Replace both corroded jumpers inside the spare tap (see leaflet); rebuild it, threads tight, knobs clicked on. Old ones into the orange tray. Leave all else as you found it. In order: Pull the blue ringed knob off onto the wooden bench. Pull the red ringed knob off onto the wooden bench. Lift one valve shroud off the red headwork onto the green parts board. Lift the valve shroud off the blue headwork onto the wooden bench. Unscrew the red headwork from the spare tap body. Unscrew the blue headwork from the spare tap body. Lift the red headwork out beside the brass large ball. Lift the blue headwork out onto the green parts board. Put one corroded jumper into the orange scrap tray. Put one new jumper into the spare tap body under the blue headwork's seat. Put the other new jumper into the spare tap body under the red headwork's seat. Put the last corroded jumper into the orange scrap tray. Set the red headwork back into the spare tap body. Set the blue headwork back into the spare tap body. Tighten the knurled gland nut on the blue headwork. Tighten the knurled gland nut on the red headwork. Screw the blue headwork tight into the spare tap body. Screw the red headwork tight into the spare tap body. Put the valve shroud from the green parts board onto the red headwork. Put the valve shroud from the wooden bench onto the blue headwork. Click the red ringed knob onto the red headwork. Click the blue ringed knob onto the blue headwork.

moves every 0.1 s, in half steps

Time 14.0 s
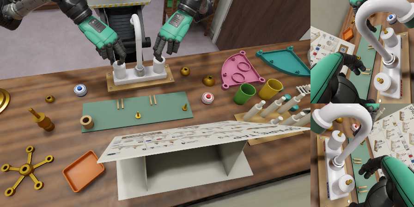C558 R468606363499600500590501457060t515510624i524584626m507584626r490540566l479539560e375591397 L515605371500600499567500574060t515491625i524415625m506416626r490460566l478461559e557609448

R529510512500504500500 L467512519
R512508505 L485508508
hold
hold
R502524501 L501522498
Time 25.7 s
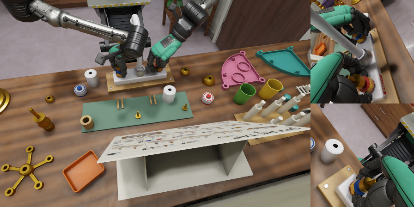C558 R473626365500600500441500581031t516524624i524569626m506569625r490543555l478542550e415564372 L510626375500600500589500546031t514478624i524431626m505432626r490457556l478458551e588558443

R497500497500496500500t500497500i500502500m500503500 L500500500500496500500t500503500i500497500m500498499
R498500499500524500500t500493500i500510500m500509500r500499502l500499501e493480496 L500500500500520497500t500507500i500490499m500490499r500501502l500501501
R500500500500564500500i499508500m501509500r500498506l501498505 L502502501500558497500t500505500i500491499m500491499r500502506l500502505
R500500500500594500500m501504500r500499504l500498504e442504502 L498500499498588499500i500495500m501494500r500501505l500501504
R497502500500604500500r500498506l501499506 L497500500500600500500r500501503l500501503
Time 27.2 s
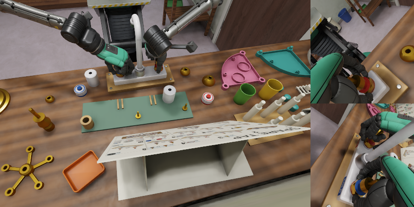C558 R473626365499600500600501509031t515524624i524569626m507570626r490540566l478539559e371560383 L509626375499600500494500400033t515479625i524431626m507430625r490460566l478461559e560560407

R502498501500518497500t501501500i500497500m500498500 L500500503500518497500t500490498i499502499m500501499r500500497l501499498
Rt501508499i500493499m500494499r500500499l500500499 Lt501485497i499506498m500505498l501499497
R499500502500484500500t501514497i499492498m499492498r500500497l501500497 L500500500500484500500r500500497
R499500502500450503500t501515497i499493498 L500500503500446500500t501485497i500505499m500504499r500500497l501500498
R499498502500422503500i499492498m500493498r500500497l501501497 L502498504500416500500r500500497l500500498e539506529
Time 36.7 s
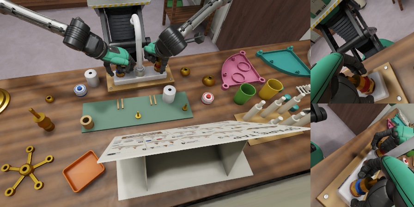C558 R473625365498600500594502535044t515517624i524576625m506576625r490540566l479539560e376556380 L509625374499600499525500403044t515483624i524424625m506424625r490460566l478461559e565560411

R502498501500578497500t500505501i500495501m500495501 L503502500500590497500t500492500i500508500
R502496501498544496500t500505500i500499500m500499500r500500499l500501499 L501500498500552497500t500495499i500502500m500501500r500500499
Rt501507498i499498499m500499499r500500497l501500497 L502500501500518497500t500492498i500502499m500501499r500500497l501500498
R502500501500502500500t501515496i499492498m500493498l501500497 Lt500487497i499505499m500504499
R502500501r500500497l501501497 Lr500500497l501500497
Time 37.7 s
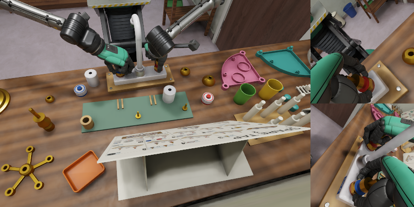C558 R473625365499600500598501517028t515526624i523569625m506568625r490540560l479539554e374557381 L510626374500600500503500400027t516474624i524432625m506432624r491460560l479461555e563559409

R499500502500394500500r500501498l500501498 L497498503500392500500r500499498l500499498
R499500502502380501500 L499498502500380500500e570504569
R500500503502376501500 L499498502500378503500
R500500503502378501500r500501499l500501499e608500467 L500498500500378503500r499499499l500499499e568492586
R499500502502378501500e610486474 L500498500499378502500
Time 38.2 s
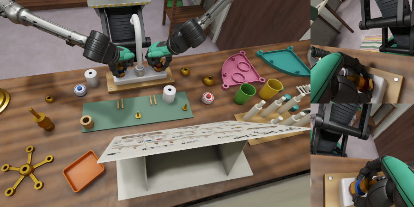C558 R473625365500600500539500592028t515526624i523569625m506568624r490541557l479540552e396561373 L510626374501600500586500449027t516474624i525432625m506432625r491459558l479460552e579560426

R500500500499382502500t501507499i500497500m500498500 L500496500499384502500t501492498i499503499m500503499r500500499
R498500499499390502500t500501500i500501500m500501500r500499501l500499501e584482491 L501496498499394502500t500499500i500501500m500501500r501501501l500501501
R498500499499402502500t500499500i500501500m500501500 L500496497500406503500t500501500i500499500m500499500
R498500499497434503500t499499500i500502500m500502500 L498496499500438503500t500502500i500499500m500499500
R498500499497468503500t499499500i500502500m500503500 L498496499499470502500t500502500i500498500m500498500
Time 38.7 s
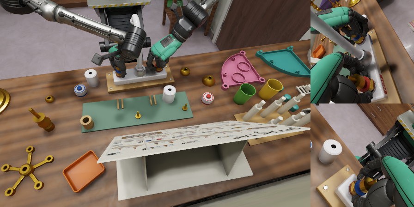C558 R473625365501600501443500582032t516523624i524570625m506569625r490540558l478540552e415558370 L510625374500600500590500543031t516476625i525430626m507431625r491460558l478460553e588556442

R498500499499490502500t499498500i500503500m500503500 Lt500502500i500498500m500497500
R498500499500502500500t499494500i500505500m500506500r500500502l501500502 L500500500500500500500t500507500i499492500m500492500r500500502l501500502
R500500500500536500500t499493500i500505500m500506500r500500504l500500503 L502502501500530500500i499493500m500494500l501501504
R500500500497574500500t500495500r500499504l500499503e457506500 L500502503501566498500i499496500r499499504l500500503
R498502499497598500500t500498500r500500502l500500502 L497500500501590498500r499500504l500500503
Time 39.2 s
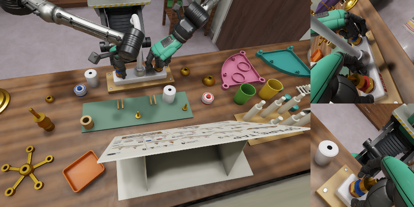C558 R473625365500600500462500592045t515517624i524577625m506577625r490540561l478540555e412559371 L510625375501600500596499527045t515483624i524422626m507423625r491459561l479461556e587557440

R498500499500604500500r500500502l501500502e421506505 L496498499500600500500r499500504l500500503e463512433
R497500500501606498500r500500502 L497500500500604500500r500500502
R499498502500608497500r500500502l500500502e405500518 L499500502500606500500r500500502
R499500502498608499500r500500502l500500502 L497500503500606500500r500500502l500500501e444506424
R500498500498606499500r500500502 L499498502500604500500
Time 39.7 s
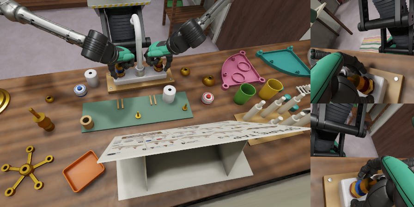C558 R473626365499600500553501585046t515516624i524577625m506577625r490540564l478540558e390559374 L509625375499600499579500439046t515483624i524423626m507423625r490459565l479461559e576560422

R500498500498606499500 L500500500500604497500e437494432
R500498500500606497500t500502500i500499500m500499500l500499501 L502500501500606497500t500498500i500503499m500501500
R502496501498600496500t500507500i500493500m500494500e440472530 L502500501500604497500t500493500i500509499m500507500
R502496501497590497500t500512500i500488500m500489500 L502500501500600497500t500492500i500508500m500508500
R502496501498562499500t500501500i500499500m500500501 L503500500500574497500t500495499i500502500m500502500r500500499
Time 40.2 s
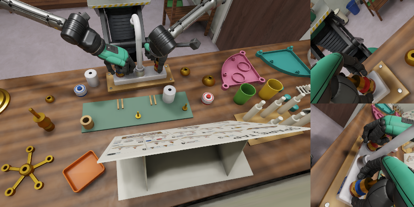C558 R473625365499600500599501511034t515522624i524570625m506571625r490540566l478539560e373554381 L509625375499600500498500400034t516478625i524430625m507429625r490459566l478461560e562559408

R502498501500532497500t500505499i500498499m500499499r500501499l501500499 L503500500500538497500t499501500i500501500m500502500r500501500e479490484
Rt501509498i499497499m500498499r500500497l501500497 L500500500500514497500t499500500i500502500m500502500
Rt501515497i499492499m500492498 L500500500500502497500t500494499i500504499m500503499l501500499
R500500503500478500500t501512497i499494499m500495499r500500497l501500497 L500500500500472500500t501488498i499505499m499505499r500500497l501500497
R502500501500446500500t501513497i499493498m500497499r500500497l501501497 L500498500500432500500t500491498m500503499
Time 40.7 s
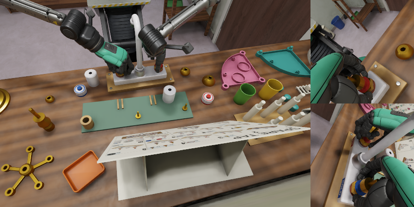C558 R473625365500600500600500502028t515526624i523569625m506568624r490540563l479539556e371553382 L509625375500600500488500401030t515477624i524432625m506432624r490460565l479461558e560558407

R502500501500420500500t500507499i500495499m500499500r500500497 L500498500500406500500t500495499i499503500m500501500r500500497e545510534
R502498501500404500500t499508498r500500497l500500498 L500498500500398500500t501494499i499504500m500501500r500500497l500500498
R500498500500396500500t499510498m500498500r500500497l500500498 L500498500500396503500t502492498i499505499m500502499l500500498e560504553
R500498500502392501500t499511497i499495499m500496499 L500498500500396503500t502490498i499506498m500503499r500500497l501499498
R503500500502392501500t499512498r499501498l500501498e593508467 L500498500499398502500t502489498i499507498m500504499r500500497l501499498
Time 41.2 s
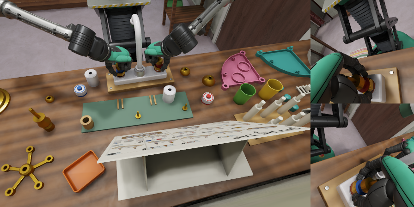C558 R473625365500600499573500569027t516526624i524568625m506568625r491540558l479540553e385559375 L509625375500600500563500423029t515476624i524432625m506433624r490460561l479460555e574560419

R503500500502392501500t499513497i499493499m500494498 L500496500499398502500t502488498l500499498
R502498501502392501500l500501499e598496479 L501496498499396502500t502487497m500504498r500499498l500500498e552488577
R502500501502392501500t499512497i499494499r500501499 L503496500500396503500t501488497l500500498
R502500501499392502500t499506498i500498499m500498499r500501500e589490490 L503496500500398503500t500495499i500504499m500502499l500500499
R502500501499392502500t500501500i500501500m500501500r500500501 L503496500500402500500t500501500i500501500m500501500r500501501l500500501
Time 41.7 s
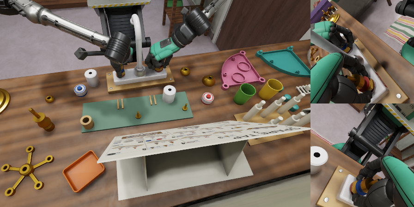C558 R473625365501600500475500597027t516526624i524567625m506568624r490541557l479541551e408558371 L509625374500600501599500514028t515475624i524431625m507432624r490460558l479460552e586558438

R502498501500416503500t500499500i500502500r500499500 L500494500499428502500t500502500i500499500m500499500
R502498501500456503500t500499500i500502500m500502500 L500496500499462502500t500503500i499499500m500499500
R500500500499484502500t499499500i500503500m500503500 Lt500503500i499498500m500498500
Rt499498500i500504500m500504500 L500500500498496499500t500504500i500497500m500497500
R499500502499524502500t498492500i500507500m500507501r500500503l500499502e490496499 L500500500498520499500t500506500i500494500m500493500r500500503l501501502
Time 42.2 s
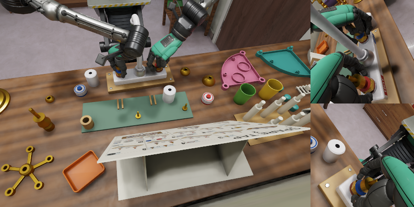C558 R473625365500600500440500580033t517523624i524571625m506572624r490540557l479541551e416558370 L510625374500600500588500548035t515479624i524428626m507429625r490461559l479460553e589556443

R500500503499564502500t498492500r500499504l500498505 L502500501498556499500l501502503
R498500499500592500500t499495500r500500506l500499504 L499502502500584500500r500500503e478506449
R497500500501602498500t499499500r500500505e424510505 L497500500500596500500r500500502
R497500500500606497500r500500503l501500502 L496498499500602500500i500499500r500500502l500500502
R500498500498608499500r500500502e406502516 L496500502501606498500
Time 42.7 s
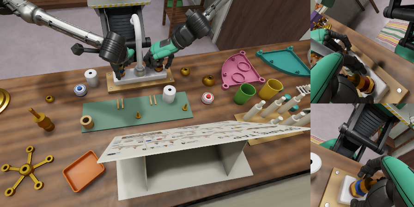C558 R473625365499600500502500600046t515516624i524577625m506577625r490540563l478539556e401559371 L510625374500600499599500488045t515483624i524423626m507423625r491461563l479462556e583558431

R499500502500608500500r500500502l500500502 L497500503501606498500r500500502l500500502
R500498500500608497500l500500502e406492529 L500498500500606497500e440502426
R500498500500608497500r500501501 L500498500498606499500r500499501l500500501
R500498500498608499500l500500502 L500500500500606497500r499499501l500499501e436490436
R500500503498600499500t500506500i500495500m500494500l500500501 L502502501500604497500t500495501i500506500m500505501
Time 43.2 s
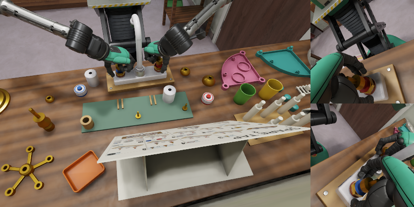C558 R473625365499600500584501555046t515516624i524577625m506577625r490540566l479539559e378557378 L509625375499600499548500412046t515484624i524423626m507423625r491460565l479462559e568559413

R502496501498590496500t500511500i500489500m500489500e452470524 L503500500500602497500t500489501i500512500m500511501
R502496501500570497500t500504500i500499500m500498500 L502502501500584497500t500497500i500502500m500501500
R502496501500536497500i500499500m500499500 L503500500500546497500t501491498i500504499m499504498r500500499l500500499
Ri500496500m500496500 Lt501486496i499506498m499506497r500500497l500500497
Rt500504499i499496499m500496499 Lt501484496i499509498m500509498l501500497
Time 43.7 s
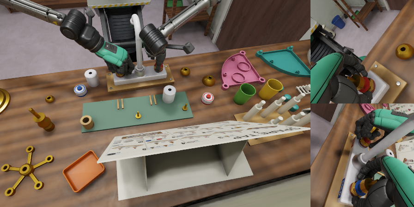C558 R473625365500600500600500499035t515522624i524572625m506571625r490540566l478539560e371553382 L510625374499600500483500401031t515476624i524430625m506430625r490460565l479461559e560558406

Rt501510498i499495499m500495498r500500498l501500498 Lm500505499r500500497
Rt500501500i499500500m500499500r500499500l501500500 Lr500500497l501499498
R500498500499498502500t500505499i500497500m500497500 L500500503500498500500l500500498
R500500500499474502500t500510498i500494499m500495499r500501498l500501498 L499500502500472500500r500500497l500500498
R500500500500444500500t501514497i499492498m500493497r500500497l500500497e519526490 L499498502500440500500r500499497l500500498e525504520
